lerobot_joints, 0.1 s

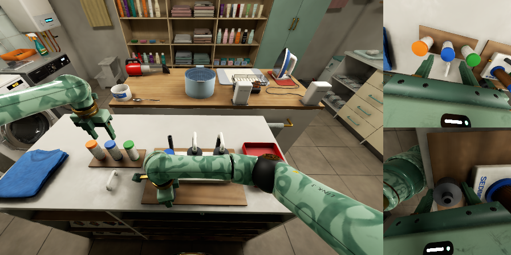R joints 59 -3 -90 86 90 -109 -157, 328 90 23, 0 -1 -100, 98 20 0, 66. L joints 89 56 -94 88 118 -99 63, 499 354 162, 0 0 -100, -1 -100 0, 62. Torso joints 410. Base. Head 0 45. Camera 125 1 590, 71 0 -71, 1 -100 0
{"right_j1.pos": 59.0, "right_j2.pos": -3.2, "right_j3.pos": -90.1, "right_j4.pos": 85.7, "right_j5.pos": 90.1, "right_j6.pos": -109.2, "right_j7.pos": -157.0, "right_grip.pos": 60, "left_j1.pos": 89.2, "left_j2.pos": 55.7, "left_j3.pos": -93.8, "left_j4.pos": 88.4, "left_j5.pos": 117.8, "left_j6.pos": -99.0, "left_j7.pos": 62.6, "left_grip.pos": 56, "t1.pos": 410.0, "forward.pos": 0.0, "left.pos": 0.0, "turn_left.pos": 0.0, "pan.pos": 0.4, "tilt.pos": 45.0}

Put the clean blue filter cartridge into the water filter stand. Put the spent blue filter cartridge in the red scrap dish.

{"right_j1.pos": 59.6, "right_j2.pos": -3.2, "right_j3.pos": -89.9, "right_j4.pos": 86.1, "right_j5.pos": 91.0, "right_j6.pos": -109.8, "right_j7.pos": -156.4, "right_grip.pos": 66, "left_j1.pos": 89.2, "left_j2.pos": 55.7, "left_j3.pos": -93.8, "left_j4.pos": 88.3, "left_j5.pos": 117.8, "left_j6.pos": -99.0, "left_j7.pos": 62.5, "left_grip.pos": 56, "t1.pos": 410.1, "forward.pos": 0.0, "left.pos": 0.0, "turn_left.pos": 0.0, "pan.pos": 0.3, "tilt.pos": 45.1}
